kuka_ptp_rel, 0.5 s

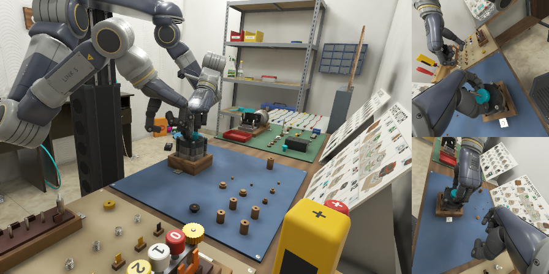R joints 61 36 -62 117 59 -94 -24, 407 -163 153, 0 0 -100, 58 81 0, 23, tips 16 21 106, 17 74 108, 6 44 74, -10 40 66, -21 39 60. L joints 33 38 -71 109 56 -83 -23, 370 -10 111, 0 1 -100, -17 99 1, 33, tips 15 -23 124, 24 -71 125, 6 -72 125, -9 -40 63, -21 -39 57. Torso joints 619. Base. Camera 764 -585 332, -49 82 -32, 85 53 6

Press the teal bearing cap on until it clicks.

R: GRIP(23.3)
L: PTP_REL {A1 -0.34, A2 0.39, A3 0.38, A4 0.17, A5 0.27, A6 -0.28, A7 0.41}
L: GRIP(18.4)
L: SET_thumb({thumb_x 0.0, thumb_y -0.9, thumb_z -0.4})
L: SET_ring({ring_x -0.9, ring_y -0.9, ring_z -3.3})
L: SET_little({little_x 0.0, little_y -1.0, little_z -2.1})
